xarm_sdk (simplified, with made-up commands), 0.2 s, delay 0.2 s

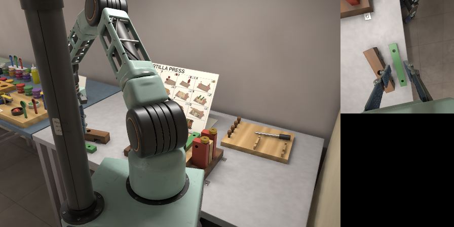R 406 431 928, 0 0 -100, -97 25 0, 46. Base. Camera -458 -131 1500, 87 18 -45, 20 -98 0
arm.set_servo_cartesian([406.4, 431.0, 927.6, -179.9, -0.1, -104.7])
arm.set_gripper_position(280)
base.move(0.0, 0.0, 0.0)

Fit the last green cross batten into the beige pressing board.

arm.set_servo_cartesian([406.8, 430.4, 923.8, -179.9, 0.0, -104.8])
